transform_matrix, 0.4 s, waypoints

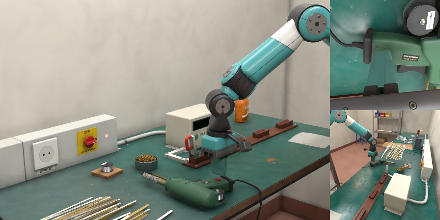R 584 326 66, 0 0 -100, 0 100 0, 0. Camera -177 1321 558, 67 -69 -25, -72 -69 -1
matrix: -1.000 0.000 -0.004 0.584 0.000 1.000 -0.004 0.326 0.004 -0.004 -1.000 0.066; gripper: 0.000

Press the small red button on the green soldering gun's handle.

matrix: -1.000 0.000 0.000 0.585 0.000 1.000 0.000 0.327 0.000 0.000 -1.000 0.047
